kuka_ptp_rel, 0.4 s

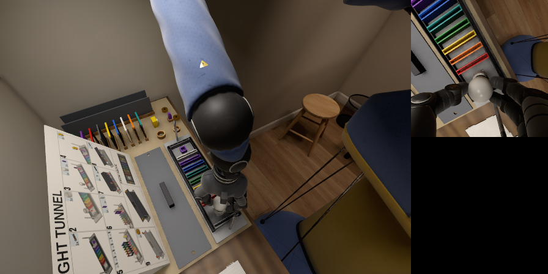R joints 94 29 -117 135 -69 -15 24, 477 -100 102, 1 0 -100, -98 21 -1, 34, tips 0 -29 176, 15 27 178, -15 27 178. Torso joints 839. Base. Camera 549 94 663, -9 -62 -78, -99 13 1

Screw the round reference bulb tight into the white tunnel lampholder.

PTP_REL {A1 -0.88, A2 0.44, A3 0.75, A4 -0.15, A5 -0.64, A6 -0.11, A7 15.50}
GRIP(19.3)
SET_thumb({thumb_x 0.0, thumb_y -2.3, thumb_z 0.2})
SET_index({index_x 0.0, index_y 1.7, index_z 0.3})
SET_middle({middle_x 0.0, middle_y 2.0, middle_z 0.7})
SET_torso({t1 2.1})
